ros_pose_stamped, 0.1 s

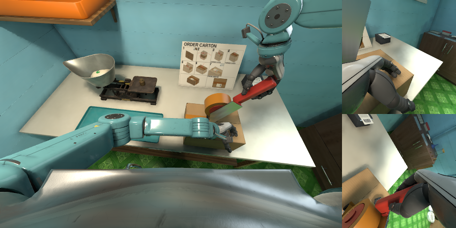R 379 -280 355, -24 29 -92, -10 -96 -28, 17, tips 15 28 124, 20 60 124, 4 62 125. L 267 -274 159, -44 -57 -69, -84 53 11, 74, tips 15 -2 125, 21 -91 126, 5 -91 125. Base. Head 0 58. Camera 103 1 662, 52 0 -85, 0 -100 0
right_pose: {position: {x: 0.3794, y: -0.2804, z: 0.3548}, orientation: {x: -0.980, y: 0.034, z: 0.129, w: 0.146}}
right_gripper: {position: 0.0175}
right_thumb: {thumb_x: 0.0154, thumb_y: 0.0284, thumb_z: 0.1243}
right_index: {index_x: 0.0200, index_y: 0.0599, index_z: 0.1245}
right_middle: {middle_x: 0.0038, middle_y: 0.0617, middle_z: 0.1246}
left_pose: {position: {x: 0.2666, y: -0.2740, z: 0.1593}, orientation: {x: 0.463, y: -0.796, z: 0.144, w: 0.363}}
left_gripper: {position: 0.0742}
left_thumb: {thumb_x: 0.0149, thumb_y: -0.0022, thumb_z: 0.1247}
left_index: {index_x: 0.0211, index_y: -0.0913, index_z: 0.1256}
left_middle: {middle_x: 0.0054, middle_y: -0.0914, middle_z: 0.1254}
base: {forward: 0.0000, left: 0.0000, turn_left: 0.000}
head: {pan: 0.000, tilt: 1.019}

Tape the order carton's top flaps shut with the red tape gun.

right_pose: {position: {x: 0.3744, y: -0.3164, z: 0.3508}, orientation: {x: -0.980, y: 0.034, z: 0.129, w: 0.146}}
right_gripper: {position: 0.0026}
right_thumb: {thumb_x: 0.0190, thumb_y: 0.0572, thumb_z: 0.1133}
right_index: {index_x: 0.0198, index_y: 0.0472, index_z: 0.1196}
right_middle: {middle_x: 0.0043, middle_y: 0.0541, middle_z: 0.1221}
left_pose: {position: {x: 0.2641, y: -0.2732, z: 0.1493}, orientation: {x: 0.468, y: -0.793, z: 0.129, w: 0.367}}
left_gripper: {position: 0.0737}
left_thumb: {thumb_x: 0.0155, thumb_y: -0.0030, thumb_z: 0.1240}
left_index: {index_x: 0.0211, index_y: -0.0909, index_z: 0.1256}
left_middle: {middle_x: 0.0000, middle_y: -0.0905, middle_z: 0.1272}
base: {forward: 0.0000, left: 0.0001, turn_left: 0.000}
head: {pan: 0.001, tilt: 1.019}
